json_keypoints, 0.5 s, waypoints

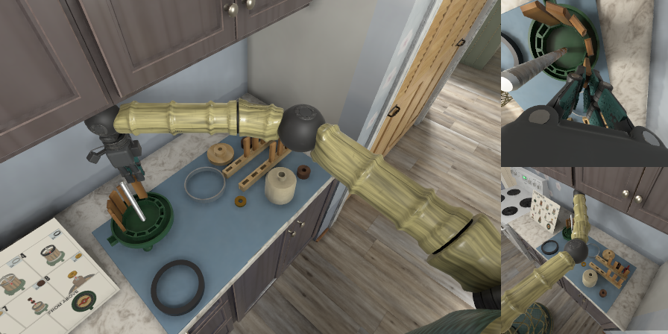R 956 35 222, 0 -1 -100, 82 -57 0, 9. Base. Camera 336 187 923, 42 -46 -78, -74 -68 0
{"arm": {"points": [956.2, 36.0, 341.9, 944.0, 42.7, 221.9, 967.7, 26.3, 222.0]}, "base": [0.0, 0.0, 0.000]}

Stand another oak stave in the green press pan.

{"arm": {"points": [962.4, 44.8, 341.2, 953.8, 49.0, 221.2, 970.3, 37.7, 221.3]}}
